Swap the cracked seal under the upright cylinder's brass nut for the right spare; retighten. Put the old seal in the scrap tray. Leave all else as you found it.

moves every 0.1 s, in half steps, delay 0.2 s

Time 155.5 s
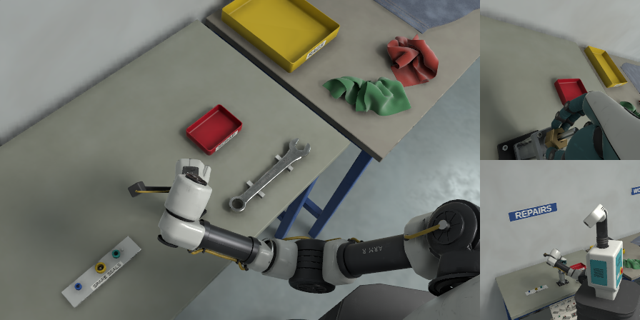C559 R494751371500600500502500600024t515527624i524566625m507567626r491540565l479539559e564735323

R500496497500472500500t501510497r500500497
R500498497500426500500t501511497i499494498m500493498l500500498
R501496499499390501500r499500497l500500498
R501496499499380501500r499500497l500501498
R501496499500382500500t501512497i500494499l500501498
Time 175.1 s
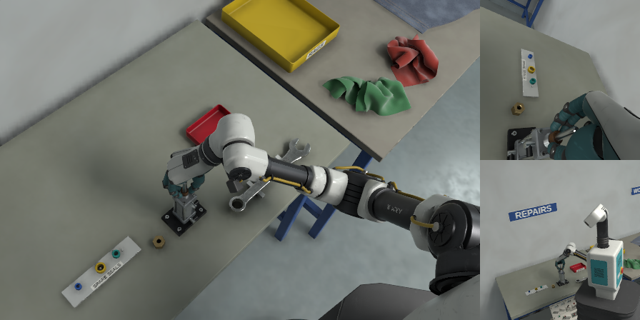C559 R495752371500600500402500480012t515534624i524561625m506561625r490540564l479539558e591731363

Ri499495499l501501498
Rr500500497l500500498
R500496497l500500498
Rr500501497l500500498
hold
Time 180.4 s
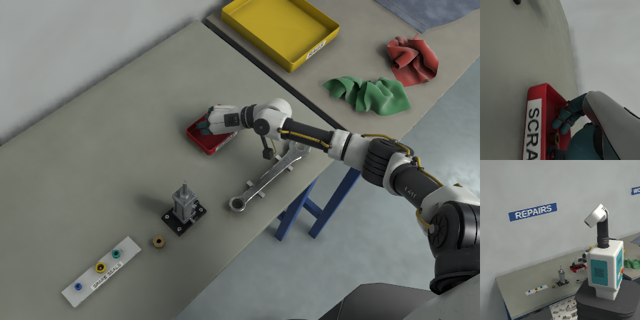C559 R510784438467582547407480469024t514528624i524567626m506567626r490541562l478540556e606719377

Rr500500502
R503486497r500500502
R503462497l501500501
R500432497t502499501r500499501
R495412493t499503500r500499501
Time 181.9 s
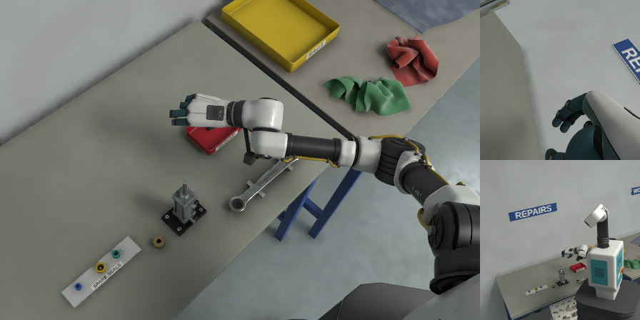C559 R489743413449574543414453480030t515524624i524569626m506570626r490540566l478539560e611721376

R440466406485510508500
R442480403482512500500
R444494401480514493500
R446510401476514484500
R451524402476514479500
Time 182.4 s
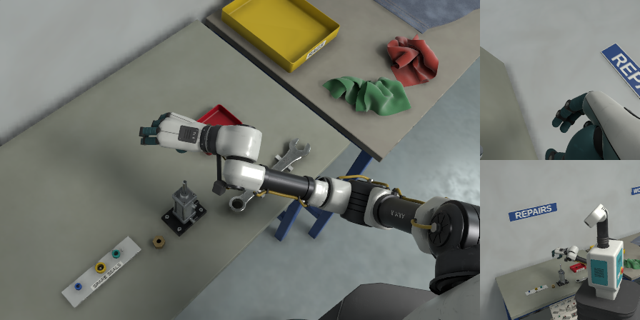C559 R473736389449578536415447496030t515524624i524569626m506570626r490540566l478539560e591737354

R456532405475512474500
R462538410474512472500
R467540417474512472500
R467544420474512472500
R467544420474512472500
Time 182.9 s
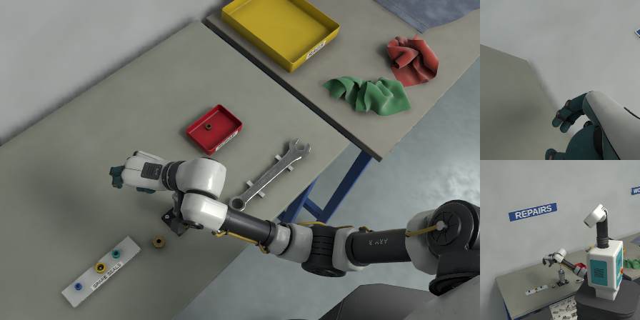C559 R463746364472594521406469516030t515524624i524569626m506570626r490540566l478539560e569737328

R467548420477510472500
R470558422477510472500
R477574436482508478500
R487588461489506488500
R498588482494502495500
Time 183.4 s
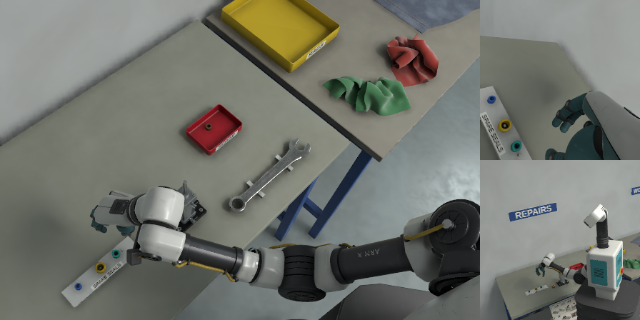C559 R455762345498600503404497529030t515524624i524569626m506570626r490540566l478539560e555729316

R503572494
R503544500
R501518499
hold
hold
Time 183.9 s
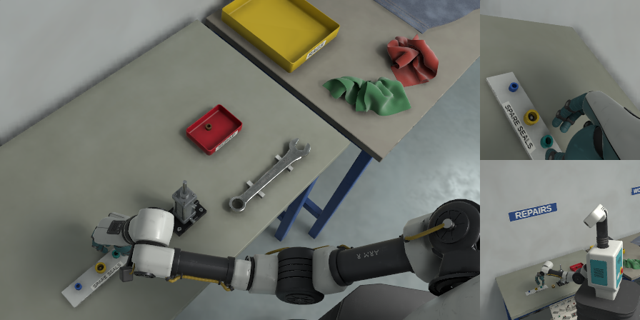C559 R455778342500600500404500530030t515524624i524569626m506570626r490540566l478539560e555729316

R503496497
R503498497
R501506499
R500514497
R500516497
R501516499
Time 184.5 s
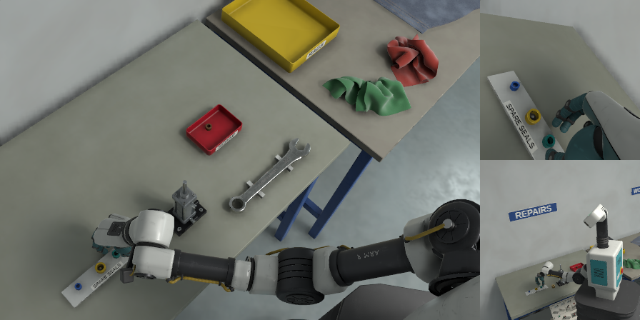C559 R455780342500600500404500530030t515524624i524569626m506570626r490540566l478539560e555729316

R501514499
R501512499500502500500t500505500i500494500m500494500
R501506499
R501500499500504500500t500505500i500494500m500494500
R503498497500506500500t500504500i500494500m500499499
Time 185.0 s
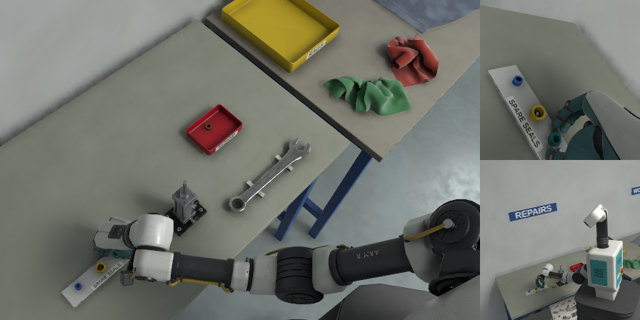C559 R454784342500600500405500530023t515528624i524565626m506567626r490540566l478539560e555729316

Rt500504500i500494500
R504498496500504500500i500494500
R503498497500506500500t500504500i500494500
Rt500501500i500498499m500499500
R501500499500504500500t501505498i499496498m500496499r500500499l501501499
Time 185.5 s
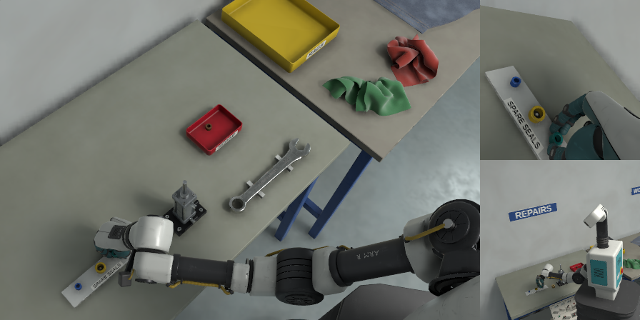C559 R455784342500600500406500535014t515532624i524557626m506566625r490540566l478539560e555729315

Rt501509497i499495498m500494498r500500497l501500497
Rt501511497i499495498m500494498
Ri499496499r500500497l501500497
Rt500507498m499494498r500500497l501500497
R501496499
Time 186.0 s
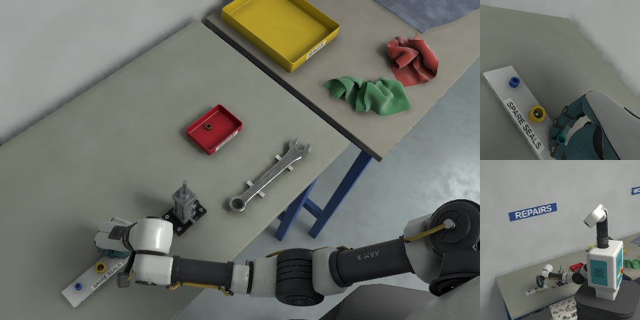C559 R455784342500600500407500536005t516537623i523552624m507563625r490540563l479539557e555729315

R501484499r500500497l500500498
R501460499t499503499i500501500m500496499r500501497l500500498
R503434500l500501498
R509420502r500501498l500501498
R519412512501498499500r500501498
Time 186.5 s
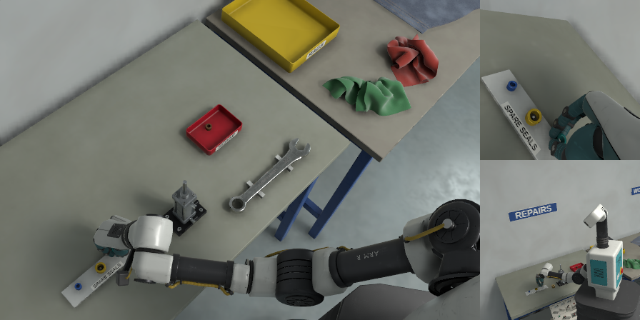C559 R455778342500600500407500536005t516537623i523552624m506563625r490540559l479539553e555729315

R535408524501496499500i500499500m500495498l500501499
R549406533500494500500t499505499r500501499l500501499
R556406537500494500500t499506498i500498500m500494498
R559406539500492500500t499507498r499501499l500501499
R559406539499492499500m500494498
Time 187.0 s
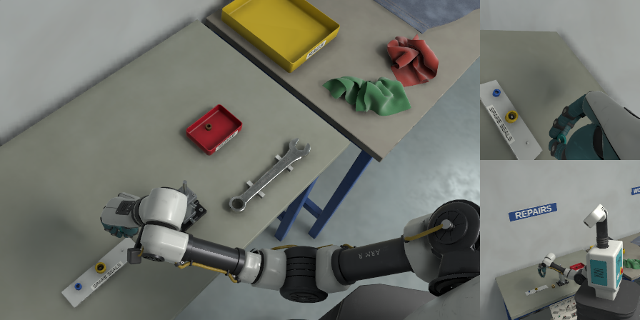C559 R464755349499600500406499533005t515537623i523551624m506563625r490542557l478541551e559732319

R560406541500494497500i500498499m500493498r500501499
R562410542500494497500
R568424547500494500500
R580448558500494500500t499507498
R580474555499494499500
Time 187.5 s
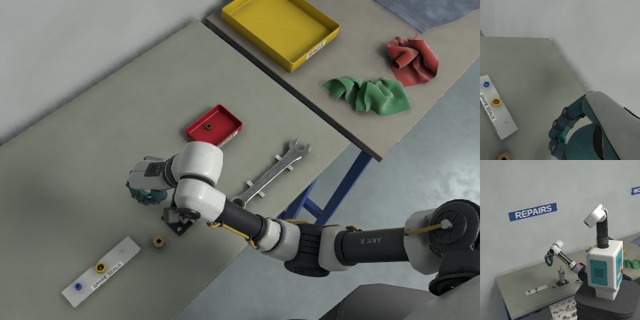C559 R479733360499600500404499528003t515538623i523549623m506562625r490543556l478542551e563732335

R571496547
R548514530
R523528513t499506498i500501500
R507528501t498502499i500503501m500495498
Rt498501500r500500501l501499501
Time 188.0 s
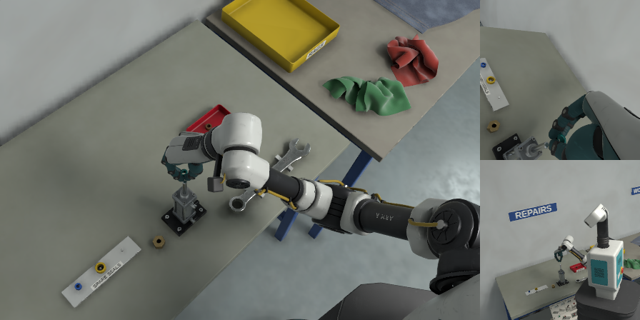C559 R494734371500600500403500525003t515538623i523549623m506562625r490543556l478542551e581733355

Ri500501501m500496498r500500502l501499502
hold
Rt500504499m500497499r500499502l500500502
hold
hold
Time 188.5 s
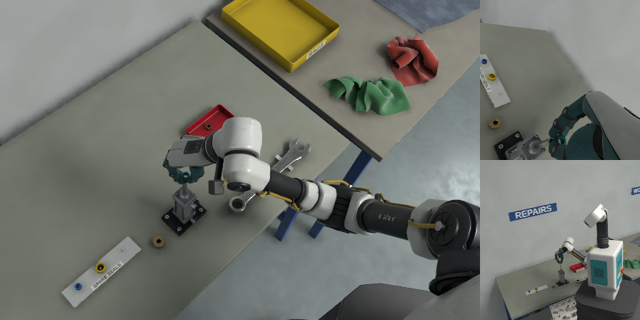C559 R494736371500600500403500525007t514535624i523552624m506562625r490542558l479541553e582733355

R500498494
R498498490497500500500
R498500487496500502500
R498500490496500502500
R501500493
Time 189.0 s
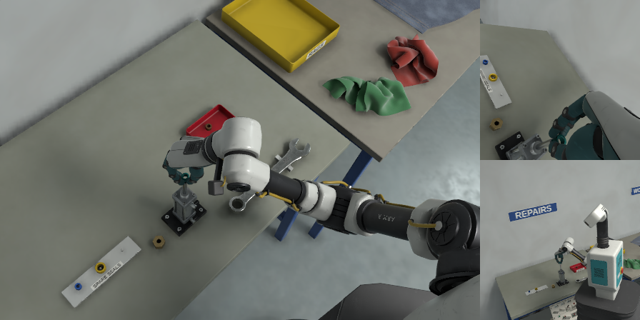C559 R494736370500600498403500525007t514535624i523551624m506562625r490541559l478541554e582733354

R501498496
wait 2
R500502497
R500508497
R500510497
R500510497
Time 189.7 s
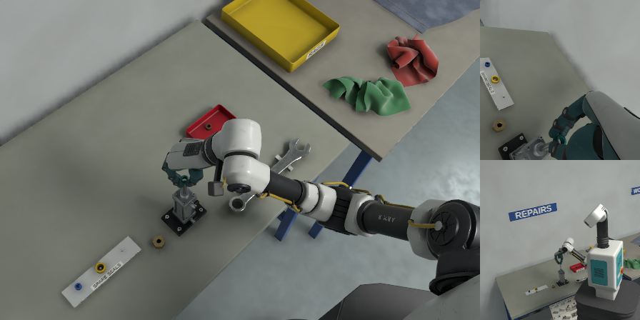C559 R494737369499600497403500525007t514535624i523551624m506562625r490541559l478541554e583734354

R501510499
R501514499t500506498i500499500m500496499
R501520499t500504499m500497499
R500528497t501503499
R500532497
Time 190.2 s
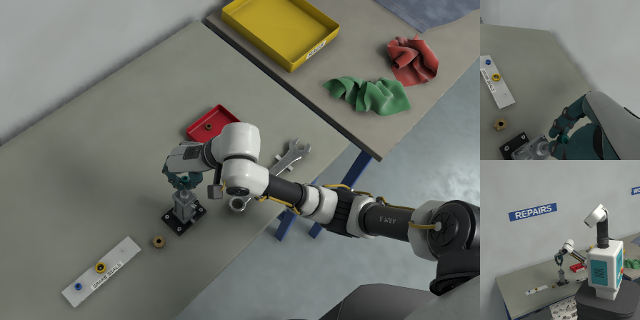C559 R494741369499600497403500525002t515538623i523551624m506559624r490541559l478541554e584735353

R500534497
R500528497
R501520499
R501514499t500502500
R500510497
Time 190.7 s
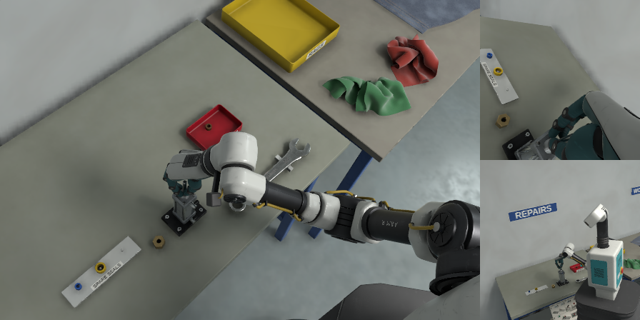C559 R494749369499600497403500525000t516539623i523551625m506558624r490541559l478541554e587737350

R500506497t500499500i500504500m500502500r500500502l500499501
R500500497500504500500t499492501i501511501m500506501
Rt499487501i501516501m500509501r500497504l501498504
R500496497500504500500t499488501m500507501r500498504
R501496499500506500500
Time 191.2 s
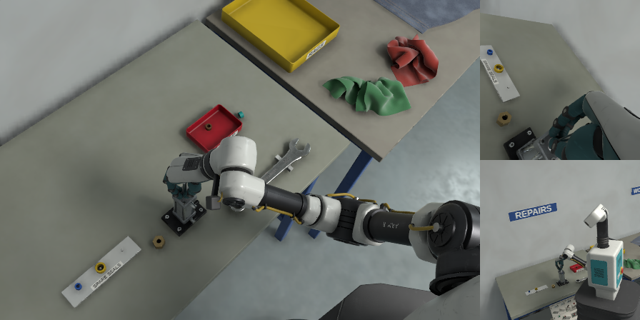C559 R494752369499600497404500527009t515535624i523558625m506562624r490541561l478540555e588738349

Rl500500502
Rr500501502
R500498497500502500500
Rl500500501
hold
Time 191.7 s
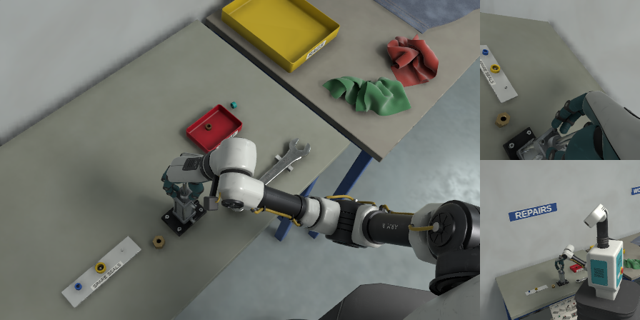C559 R494752369499600497404500530027t515526624i524567626m506567625r490540565l479539559e587738348

hold
R503496497
hold
R501488499
R501466499503500500500
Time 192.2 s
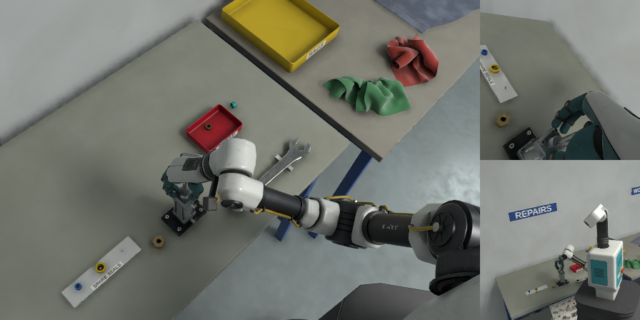C559 R494752369499600496405500530027t515526624i524567626m506567625r490540566l479539559e587738348

R500442497
R501424496503500500500
R504422504504500498500t500496500i500505500m500505500
R510434522505504497500
R515458546507508495500t500496500
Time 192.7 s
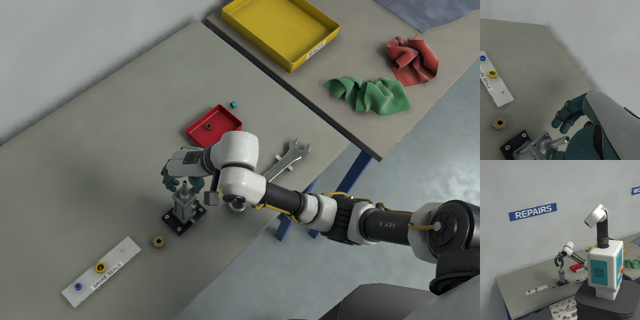C559 R494740369499600498405500530027t515526624i524568626m506568625r490540566l479539559e582735351

R525492574508512494500
R533518592510514495500
R538528598510516495500
R537526597511518494500
R535526596511516494500
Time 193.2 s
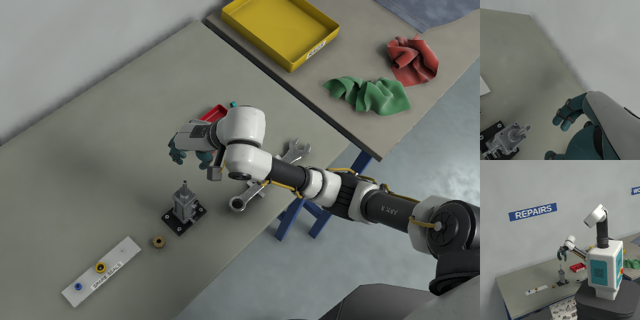C559 R500736386504600505408501539036t515521624i524572626m506572625r490540566l479539559e590727367

R535528596511516494500
R535526596510516495500
R532526596510516495500
R534526597511516494500
R535528596511518494500
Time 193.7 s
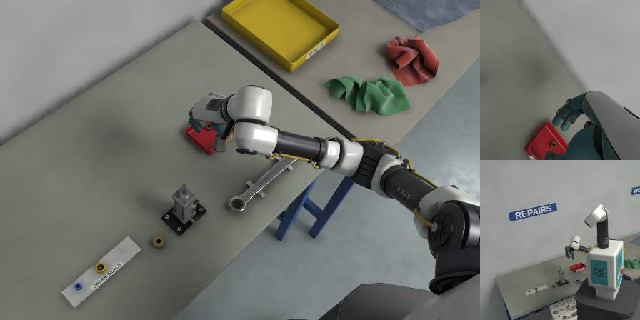C559 R509744413511599513415503552036t515521624i524572626m506572625r490540566l479539559e601718379

R535528599511518494500
R534528597511516494500
R534526597511516494500
R535528596511516494500
R534532594510516495500
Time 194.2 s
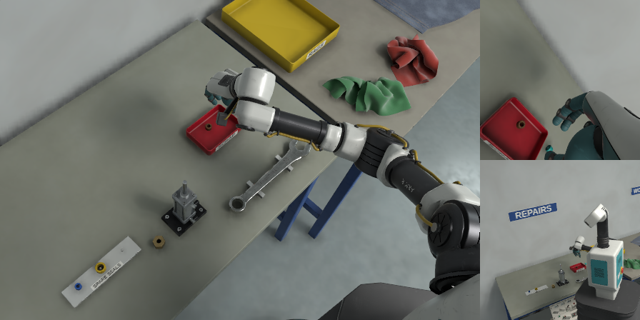C559 R518752439519596519424502565036t515521624i524572626m506572625r490540566l479539559e600714381

R529546582510514495500
R519568554508510497500
R508580524
R502570504
R500550497
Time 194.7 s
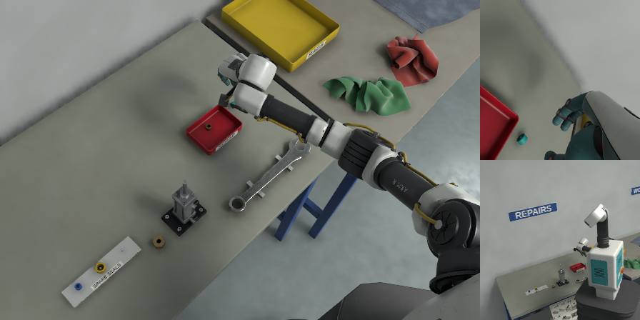C559 R525765460525594522432501574036t515521624i524572626m506572625r490540566l479539559e589717377

R500524494
hold
hold
hold
hold
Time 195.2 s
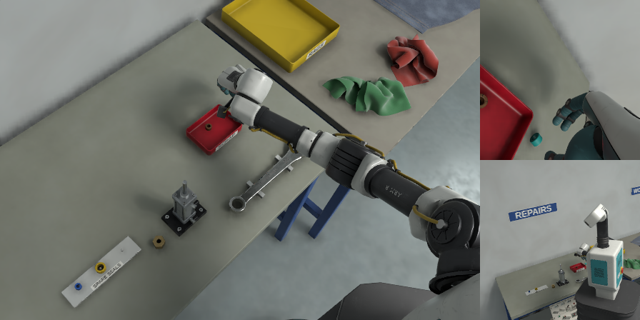C559 R525775461525594523432500573036t515521624i524572626m506572625r490540566l479539559e586718375

R503514497
R501530499500502500500
R501532499
R501522499
R503518497
R501516496
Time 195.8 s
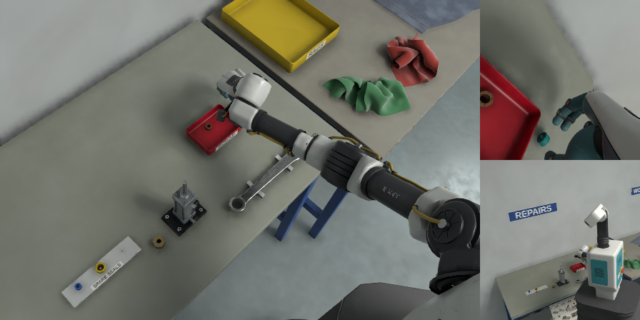C559 R525781461525594522433501574036t515521624i524572626m506572625r490540566l479539559e581718372

R501514496
R503514497t500506500i500494500m500495500
R503506497501502501500
R504502496500504500500t500506500i500494500m500495500
Rt500505500i500493500m500495500
